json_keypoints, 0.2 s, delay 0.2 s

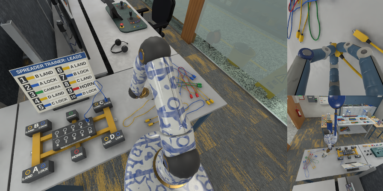R 516 -73 854, 35 -61 -71, -35 61 -71, 5, tips 0 -7 144, 12 4 146, -12 4 146. Base. Camera 11 134 1583, 56 -13 -81, -23 -97 0
{"arm": {"points": [473.6, 0.7, 938.6, 520.2, -80.8, 862.9, 511.4, -65.2, 844.9], "thumb": [0.0, -7.2, 144.0], "index": [12.1, 4.2, 145.6], "middle": [-11.6, 3.9, 145.7]}, "base": [0.0, 0.0, 0.000]}

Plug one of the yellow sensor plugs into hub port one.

{"arm": {"points": [473.8, 1.0, 948.3, 519.3, -79.1, 870.8, 512.4, -66.8, 856.6], "thumb": [0.0, -2.2, 141.1], "index": [-3.8, -1.7, 137.3], "middle": [5.4, -1.1, 136.7]}}
